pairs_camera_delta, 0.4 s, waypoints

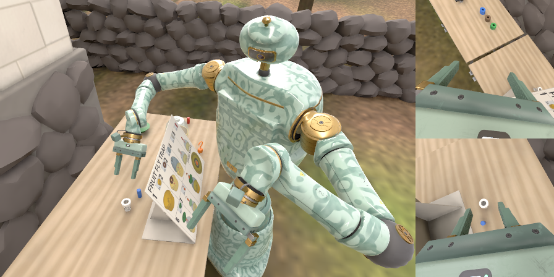R -308 131 911, -20 98 0, -97 -19 17, 58. L 5 222 516, -56 82 10, -64 -50 58, 110. Base. Camera 1631, 5 -79 -62

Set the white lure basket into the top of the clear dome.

R: position x=-4 y=+78 z=+2 rotation rx=+0.5 ry=+4.3 rz=+2.5 | L: position x=+0 y=+0 z=+0 | base forward=+0 left=+0 turn_left=+0.0
